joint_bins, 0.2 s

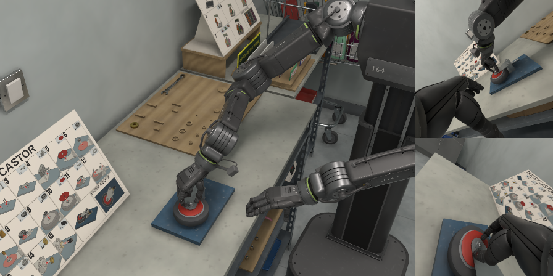R joints 39 41 -40 74 22 -66 55, 620 -380 70, 0 0 -100, 84 -54 0, 12, tips 12 22 105, 13 56 105, 6 36 62, -9 34 55, -18 33 50. L joints 75 1 -103 56 104 -18 -23, 589 -168 116, 12 -27 -96, -41 87 -29, 81, tips 13 10 103, 18 -89 104, 3 -90 105, -11 -90 102, -24 -88 86. Torso joints 834. Base. Camera 1316 101 938, -68 -41 -61, -52 85 0

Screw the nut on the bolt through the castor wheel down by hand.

128 128 128 128 128 128 128 14 128 133 128 128 125 129 128 128 128 128 128 128 128 128 128 128 128 128 128 128 128 128 255 128 128 128 128 128 128 128 128 128 128 128 128 128 128 128 128 128 128 128
